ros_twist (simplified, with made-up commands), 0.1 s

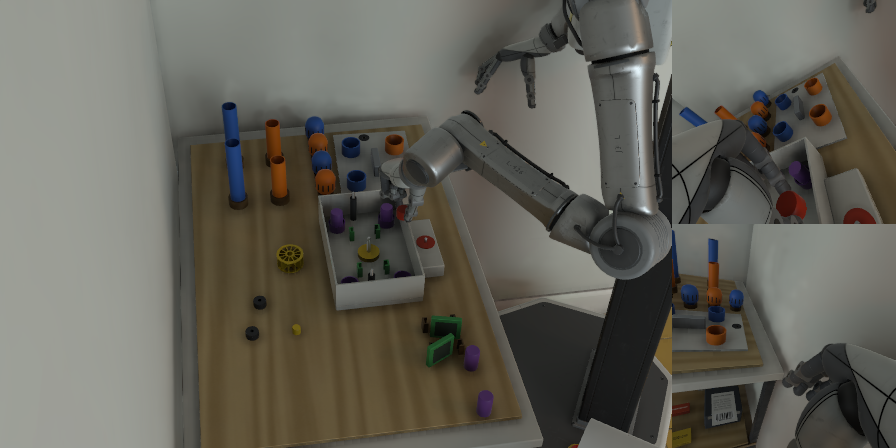R 274 -204 900, 5 33 -94, 99 -11 1, 104, tips 9 -10 133, 25 112 135, 7 113 135, -11 113 131. L 346 268 925, 1 0 -100, -74 67 0, 11, tips 16 -32 134, 17 -69 135, 7 -48 68, -11 -47 60. Base. Camera -49 1509 2079, 29 -68 -68, -92 -39 -1

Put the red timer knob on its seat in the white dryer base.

right_twist: {linear: {x: 0.000, y: 0.000, z: 0.000}, angular: {x: 0.00, y: 0.00, z: 0.00}}
right_gripper: {position: 0.104}
right_thumb: {thumb_x: 0.000, thumb_y: 0.000, thumb_z: 0.000}
right_index: {index_x: 0.000, index_y: 0.000, index_z: 0.000}
right_middle: {middle_x: 0.000, middle_y: 0.000, middle_z: 0.000}
right_ring: {ring_x: 0.000, ring_y: 0.000, ring_z: 0.000}
left_twist: {linear: {x: -0.115, y: -0.049, z: -0.086}, angular: {x: -0.04, y: -0.01, z: -0.10}}
left_gripper: {position: 0.000}
left_thumb: {thumb_x: 0.000, thumb_y: 0.000, thumb_z: 0.000}
left_index: {index_x: 0.000, index_y: 0.000, index_z: 0.000}
left_middle: {middle_x: 0.000, middle_y: 0.000, middle_z: 0.000}
left_ring: {ring_x: 0.000, ring_y: 0.000, ring_z: 0.000}
cmd_vel: {linear: {x: 0.000, y: 0.000}, angular: {z: 0.00}}
